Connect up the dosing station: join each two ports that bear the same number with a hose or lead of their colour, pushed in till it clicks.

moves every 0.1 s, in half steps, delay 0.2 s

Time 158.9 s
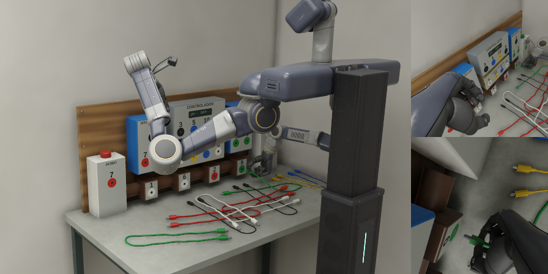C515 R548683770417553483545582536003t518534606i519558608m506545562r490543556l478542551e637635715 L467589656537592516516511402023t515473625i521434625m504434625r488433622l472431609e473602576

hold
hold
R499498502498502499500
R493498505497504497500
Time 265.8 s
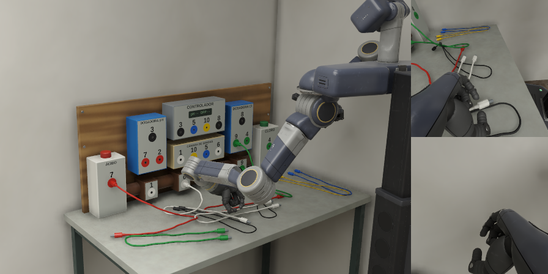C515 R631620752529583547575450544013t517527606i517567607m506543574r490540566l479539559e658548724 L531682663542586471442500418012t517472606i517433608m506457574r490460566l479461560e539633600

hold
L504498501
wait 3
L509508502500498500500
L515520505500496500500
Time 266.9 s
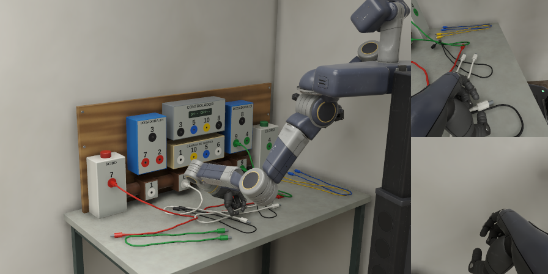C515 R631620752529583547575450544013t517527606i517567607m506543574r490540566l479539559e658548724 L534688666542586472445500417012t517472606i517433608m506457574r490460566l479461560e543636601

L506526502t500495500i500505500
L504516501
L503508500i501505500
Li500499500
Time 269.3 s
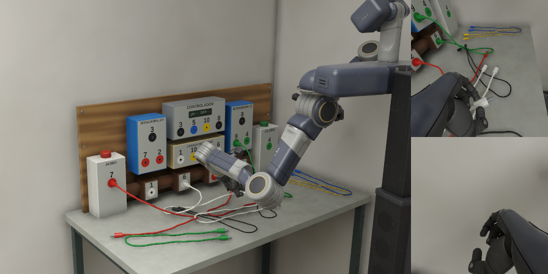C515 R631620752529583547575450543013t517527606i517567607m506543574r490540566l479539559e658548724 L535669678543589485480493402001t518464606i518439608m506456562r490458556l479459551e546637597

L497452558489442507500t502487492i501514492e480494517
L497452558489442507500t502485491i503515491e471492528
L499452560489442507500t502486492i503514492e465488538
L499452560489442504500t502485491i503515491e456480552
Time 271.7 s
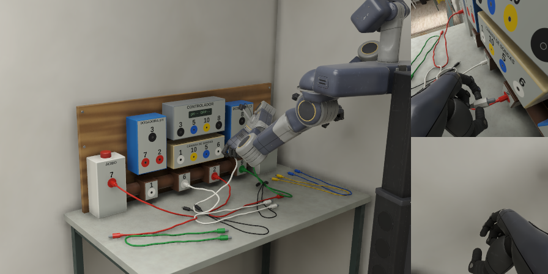C515 R631620752529584547575450544013t517527606i517567607m506543574r490540566l479539559e658548724 L526656745486589543577482561002t517464606i522440608m506455562r490457555l478458550e543622666

L491502511t505475483i506523484
Lt504479486i504520487m500500499
Lt503483490i503516491m500500498r500499499l500500499
L501498498t503487493i503513493m500500499
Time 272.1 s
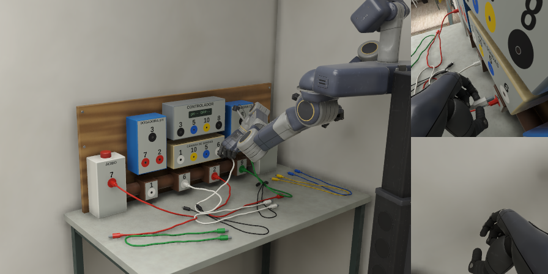C515 R631620752529583547575450544013t517527606i517567607m506543574r490540566l479539559e658548724 L523657749486589544577482561001t518464605i518440607m506455562r490457555l478458550e543621668

Ll500500501
Lm500500501r500500501l500500501
hold
hold
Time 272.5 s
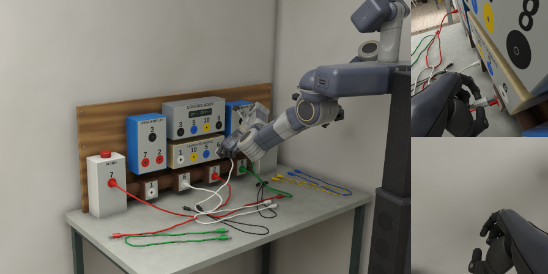C515 R631620752529583547575450544013t517527606i517567607m506543574r490540566l479539559e658548724 L523657750486589544577482561002t518464606i522440608m506454561r490456555l478458550e543621668

hold
L503498497
L505498494 B502501500
L509500489 B505502500
L512500486 B508502500
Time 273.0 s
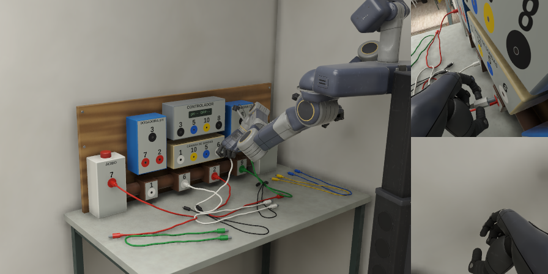C515 R631620752529583547575450544013t517527606i517567607m506543574r490540566l479539559e657548724 L523657749486589544577482561002t518464606i523440608m506454562r490457556l477458551e543621668

L513500485t503486492i498514492l501500500e495502493 B510503500
L516498482 B512504500
L517498477 B513504500
L519498474t504485491 B513504501
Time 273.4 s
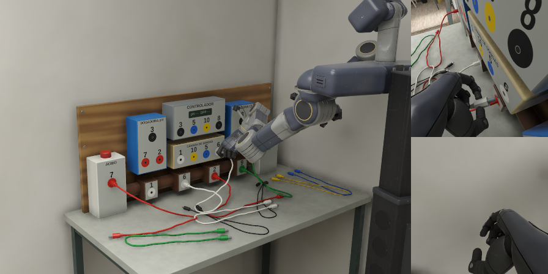C515 R629620755529584547575450544013t517527606i517567607m506543574r490540566l479539559e655548728 L523657749486589544577482561002t518464606i519440608m506454562r490457556l478458551e539622669

L519498474 B513504501
L518498476t503482489i503517490 B513504500
L518498479t502479487i504519488 B512504500
L517498483t502476485i504522485 B511504500
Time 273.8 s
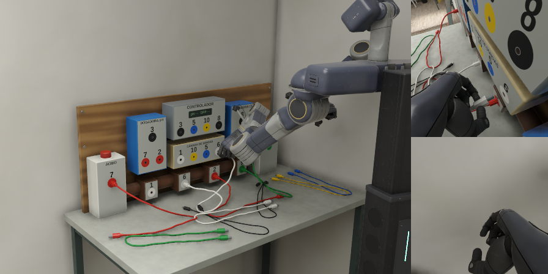C515 R625620760529583547575450544013t517527606i517567607m506543574r490540566l479539559e651548733 L522657749486589544577482561002t521464605i518440608m506454562r490456556l478458551e536626670

L513500485t502479487i503520487r500500499 B509503500
L508498488t502484491i503516491 B506502500
L506496492t501487493i502513493
hold
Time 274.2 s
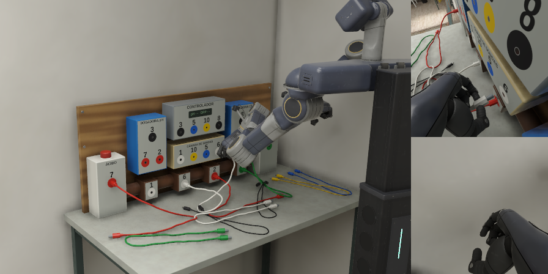C515 R621620763529584547574450544013t517527606i517567607m506543574r490540566l479539559e648548736 L522658749486589544577482561001t520463605i518440608m506454562r490457555l478458551e533628671

hold
hold
hold
hold
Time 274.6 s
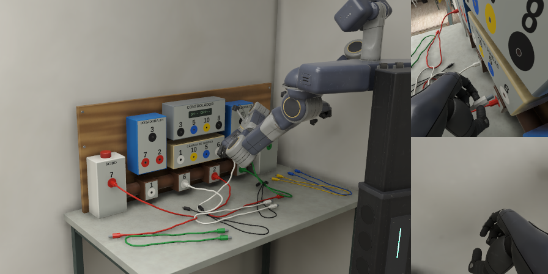C515 R622620763529583547575450544013t517527606i517567607m506543574r490540566l479539559e648548736 L523657749486589544577482561002t520464605i518439608m506454562r490457555l478458550e533628671

hold
hold
L503498497
hold
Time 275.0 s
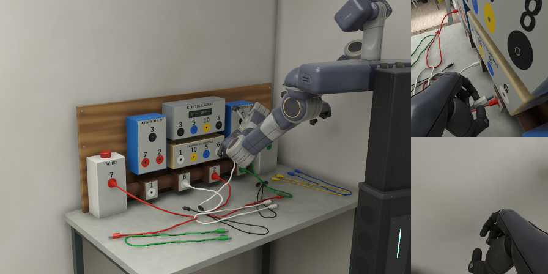C515 R621620764529584547575450544013t517527606i517567607m506543574r490540566l479539559e648548736 L522657749486589544577482561002t520464605i518439608m506454562r490457555l478458550e533628671

hold
hold
L500498503495502493500
L498496506489504485500
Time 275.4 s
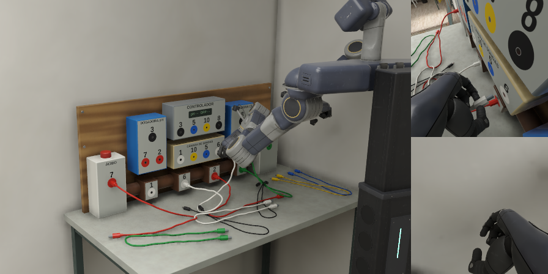C515 R622620763529583547575450544013t517527606i517567607m506543574r490540566l479539559e648548736 L522657749486589544577482561002t520464605i518439608m506454562r490457555l478458550e534628671

L496494507487504484500
L496496507487506484500
L496496507487506484500
L496498507489504485500t501487494i503514492
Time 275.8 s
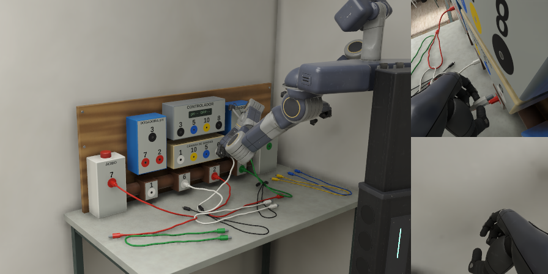C515 R621620763529583547575450544013t517527606i517567607m506543574r490540566l479539559e648548736 L522657751498593536577478560002t520464605i518439608m506454562r490457555l478458550e533624675

L498498506492502491500
L498498506
L496496505
L497498503
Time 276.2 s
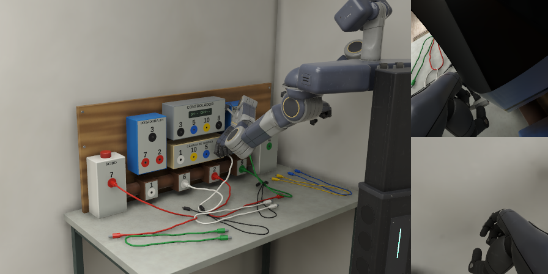C515 R621620763529583547575450544013t517527606i517567607m506543574r490540566l479539559e648548736 L521657752506595530576476560002t519464606i520439608m506454562r490457555l478458550e533621678

L497498503
L497498503
L496498505
L495498509t503484491i502517489
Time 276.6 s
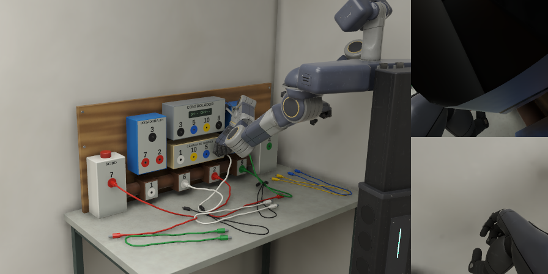C515 R622620763529583547575450544013t517527606i517567607m506543574r490540566l479539559e648548736 L520657753506595530576476560002t518464606i520439608m506454562r490457555l478458550e533620679

L492498512t504481488i503520486r500500501
L491498513502500501500t505478486i504522484
L492498512507498504500t506476484i506524483
L494498510512498508500t507474482i506526481
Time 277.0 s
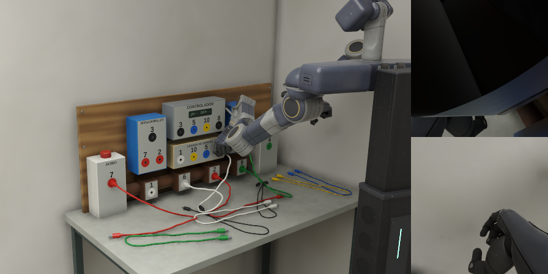C515 R622620763529583547575450544013t517527606i517567607m506543574r490540566l479539559e648548736 L520657754506595530576477560001t516463605i518440607m506454562r490457556l478458551e533619680

L492498509514498512500t508473480i507527480
L494498510514496512500
Lt507473480
hold
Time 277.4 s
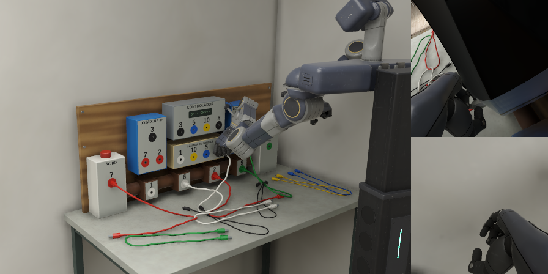C515 R622620763529583547575450544013t517527606i517567607m506543574r490540566l479539559e648548736 L520658754499593538576476560001t515463605i518439607m506454562r490457556l478458551e533623677

L492496509
hold
hold
L503496503498502499500
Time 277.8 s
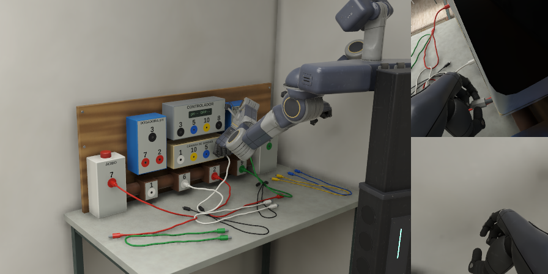C515 R622620763529583547575450544013t517527606i517567607m506543574r490540566l479539559e648548736 L519658754498592539576476561000t514462605i518439607m506454562r490457556l478458551e533623677

L510496495495504496500
L513496488492504494500e494494500
L516496482491504492500
L517496477492502494500t506477483i506525483r500500499
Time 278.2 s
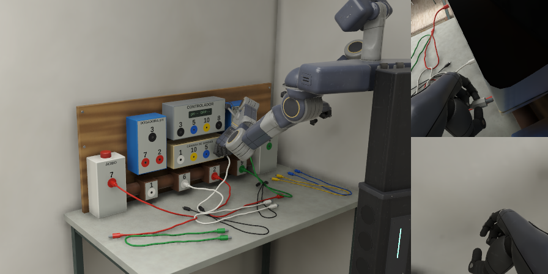C515 R621620764529584547575450544013t517527606i517567607m506543574r490540566l479539559e648548736 L520657753501593536576476560001t515462605i518439607m506454562r490457556l478458551e533623677

L517498477492502494500t506480486i505521486m500500499r500499498l500499499
L510498488t505484490i504518490m500499498
L504498495t504488493i503514493m500500499l500500499
L501498498497500500500l500501500
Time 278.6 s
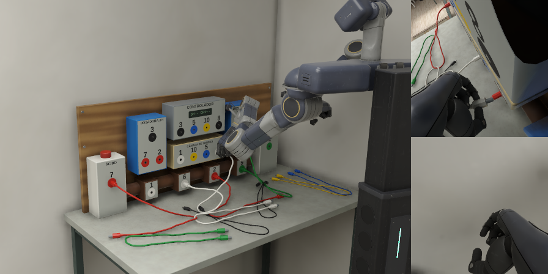C515 R622620763529583547575450544013t517527606i517567607m506543574r490540566l479539559e648548736 L523657749506595531577476560001t516463605i518440608m506454561r490456555l478457550e533623676

hold
L501498498500500500500m500500501r500501501l501500501
hold
hold
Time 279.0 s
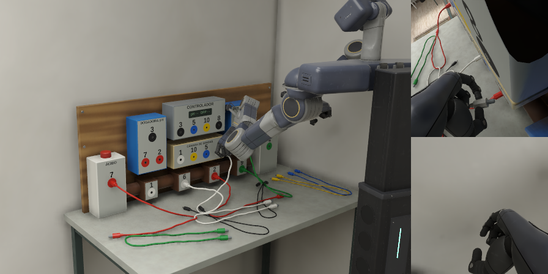C515 R621620764529584547575450544013t517527606i517567607m506543574r490540566l479539559e648548736 L523657749506595530577476560001t516464605i523440608m506454561r490456555l478458550e533623676

L506496492
L514494483
L523494473502506504500
L530496465503512508500
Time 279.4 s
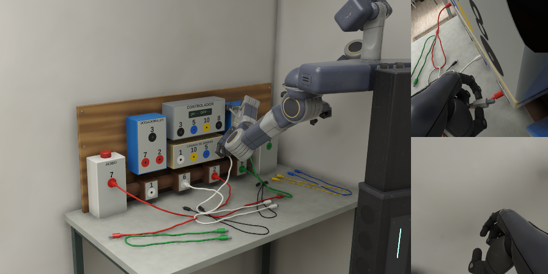C515 R621620763529584547575450544013t517527606i517567607m506543574r490540566l479539559e648548736 L525657748506595530577476560002t516464605i523440608m506454562r490457556l478458550e533624675

L534508458504522514500
L533518455507532519500t505484490i499517490m500501501e495536441
L535528456512540523500t505481488i500519487e494538424
L534534458515544523500t505478485i501521485e500540411
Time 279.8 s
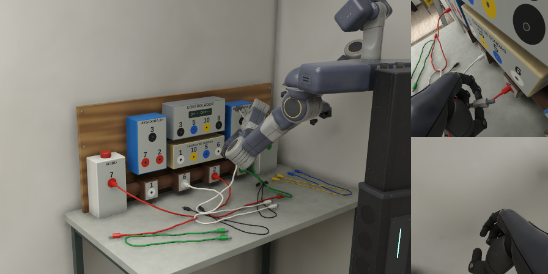C515 R622620763529584547575450544013t517527606i517567607m506543574r490540566l479539559e648548736 L531658740502594534587482545001t516464605i522440608m506455562r490457556l478458550e532631665

L532536459517546523500t505476483i505523483e506540397
L531534461519546521500t505474481i506525481e507532390
L527534465515540516500t505473480i506526480e506520400
L521538473512530510500e502506420
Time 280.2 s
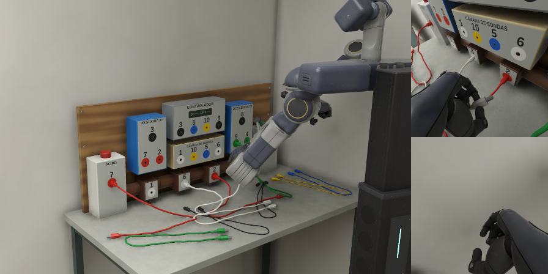C515 R621620763529584547575450544013t517527606i517567607m506543574r490540566l479539559e648548736 L537666731499589546599495512001t518463605i518440607m506455563r490457556l478458550e533639643

L513542485508518506500e499500449
L506544492503508503500e500500476
L504544495t504475482i506526481e502502489
L503544497t503478486i505523485m500499499r499499499e504502495
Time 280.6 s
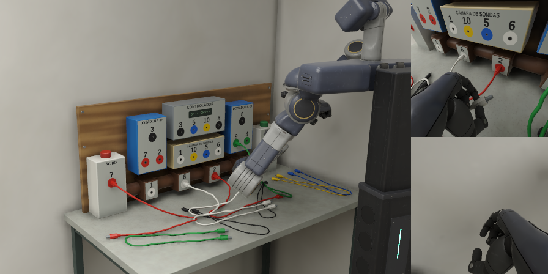C515 R621620763529584547575450544013t517527606i517567607m506543574r490540566l479539559e648548736 L541674728502586552600500496000t518463605i518440607m506455563r490457556l478458550e533640631

L501542498t502482489i504519488m500499498r499499498l500500499
L500542497t501486492i503516491
L501542496t502488494i503514493r500500499
L501542498m500500501r500500501l500500501
